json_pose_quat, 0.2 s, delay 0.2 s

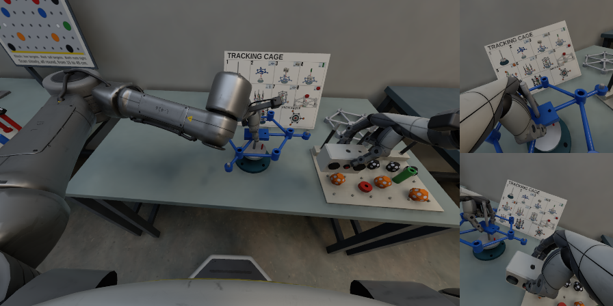R 406 -296 971, 1 31 -95, 100 -5 -1, 45, tips 13 19 134, 26 80 136, 8 81 135, -11 47 61. L 524 -74 921, -2 -33 -95, -100 3 1, 23, tips 14 -24 134, 17 -77 135, 7 -48 68, -11 -47 60. Base. Camera 132 0 1282, 64 2 -77, 3 -100 0
{"right": {"position": [0.406, -0.296, 0.971], "rotation": [0.113, -0.717, -0.679, -0.112], "gripper": 0.045, "thumb": [0.013, 0.019, 0.134], "index": [0.026, 0.080, 0.136], "middle": [0.008, 0.081, 0.135], "ring": [-0.011, 0.047, 0.061]}, "left": {"position": [0.524, -0.074, 0.921], "rotation": [0.121, 0.688, -0.706, 0.113], "gripper": 0.023, "thumb": [0.014, -0.024, 0.134], "index": [0.017, -0.077, 0.135], "middle": [0.007, -0.048, 0.068], "ring": [-0.011, -0.047, 0.060]}, "base": [0.000, 0.000, 0.000]}

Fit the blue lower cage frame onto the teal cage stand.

{"right": {"position": [0.406, -0.296, 0.973], "rotation": [0.112, -0.717, -0.679, -0.113], "gripper": 0.030, "thumb": [0.021, 0.065, 0.117], "index": [0.023, 0.056, 0.129], "middle": [0.006, 0.057, 0.127], "ring": [-0.011, 0.046, 0.061]}, "left": {"position": [0.524, -0.074, 0.893], "rotation": [0.121, 0.688, -0.706, 0.114], "gripper": 0.008, "thumb": [0.017, -0.067, 0.117], "index": [0.023, -0.033, 0.115], "ring": [-0.011, -0.046, 0.060]}}
